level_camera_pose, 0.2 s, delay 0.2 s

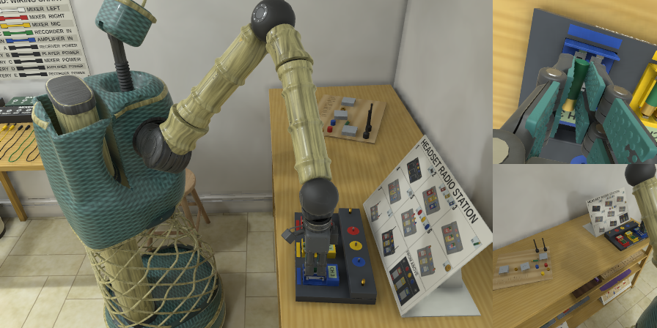R 137 826 717, 1 100 0, 9 0 100, 13. Base. Camera 901, -3 57 82, 100 5 0
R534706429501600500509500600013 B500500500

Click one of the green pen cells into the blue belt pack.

R534711429501600500509500600008
